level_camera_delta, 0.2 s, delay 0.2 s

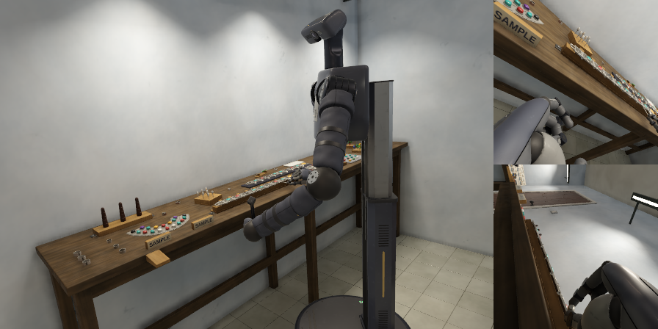R 189 484 1639, -85 38 37, -53 -67 -52, 0, tips 15 36 124, 16 57 125, 7 45 62, -10 43 56, -22 42 50. L 25 509 1215, 63 24 74, 78 -22 -59, 28, tips 16 -17 107, 17 -77 108, 6 -44 74, -10 -40 66, -21 -39 60. Base. Camera 521, -2 22 98, 100 9 0

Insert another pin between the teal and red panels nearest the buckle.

R497500504t501513496i502488495m500500500r500500500l500500500 L500500500500500500499t500500500i500500500m500500500l500500500 B500500500
